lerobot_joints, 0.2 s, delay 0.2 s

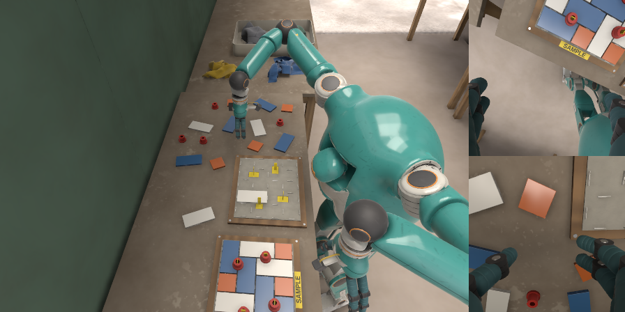R joints 81 108 -77 127 101 -74 -32, 323 -390 117, 0 1 -100, 35 94 1, 66, tips 0 -42 146, 12 41 147, -12 41 147. L joints 83 101 -43 121 -62 105 -43, 322 346 284, 0 0 -100, 0 -100 0, 126, tips 0 75 145, 12 -74 147, -12 -74 147. Torso joints 475. Base. Camera 598 570 995, -16 -67 -72, -96 29 -5
{"right_j1.pos": 81.2, "right_j2.pos": 107.9, "right_j3.pos": -77.2, "right_j4.pos": 127.3, "right_j5.pos": 100.8, "right_j6.pos": -74.4, "right_j7.pos": -32.1, "right_grip.pos": 53, "right_thumb_x.pos": 0.0, "right_thumb_y.pos": -42.4, "right_thumb_z.pos": 145.6, "right_index_x.pos": 11.5, "right_index_y.pos": 40.9, "right_index_z.pos": 146.6, "right_middle_x.pos": -11.5, "right_middle_y.pos": 41.0, "right_middle_z.pos": 146.6, "left_j1.pos": 83.1, "left_j2.pos": 101.2, "left_j3.pos": -43.2, "left_j4.pos": 121.0, "left_j5.pos": -62.1, "left_j6.pos": 104.5, "left_j7.pos": -42.7, "left_grip.pos": 100, "left_thumb_x.pos": 0.0, "left_thumb_y.pos": 75.1, "left_thumb_z.pos": 145.4, "left_index_x.pos": 11.5, "left_index_y.pos": -74.0, "left_index_z.pos": 146.6, "left_middle_x.pos": -11.5, "left_middle_y.pos": -74.0, "left_middle_z.pos": 146.6, "t1.pos": 475.0, "forward.pos": 0.0, "left.pos": 0.0, "turn_left.pos": 0.0}

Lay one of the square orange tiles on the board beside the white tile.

{"right_j1.pos": 75.8, "right_j2.pos": 117.8, "right_j3.pos": -80.1, "right_j4.pos": 116.9, "right_j5.pos": 105.2, "right_j6.pos": -71.0, "right_j7.pos": -55.3, "right_grip.pos": 53, "right_thumb_x.pos": 0.0, "right_thumb_y.pos": -42.6, "right_thumb_z.pos": 145.6, "right_index_x.pos": 11.5, "right_index_y.pos": 41.1, "right_index_z.pos": 146.6, "right_middle_x.pos": -11.5, "right_middle_y.pos": 41.1, "right_middle_z.pos": 146.5, "left_j1.pos": 83.2, "left_j2.pos": 101.1, "left_j3.pos": -43.2, "left_j4.pos": 121.0, "left_j5.pos": -62.2, "left_j6.pos": 104.6, "left_j7.pos": -42.7, "left_grip.pos": 100, "left_thumb_x.pos": 0.0, "left_thumb_y.pos": 75.1, "left_thumb_z.pos": 145.4, "left_index_x.pos": 11.5, "left_index_y.pos": -74.0, "left_index_z.pos": 146.6, "left_middle_x.pos": -11.5, "left_middle_y.pos": -74.0, "left_middle_z.pos": 146.6, "t1.pos": 474.9, "forward.pos": -0.2, "left.pos": -0.1, "turn_left.pos": 0.0}
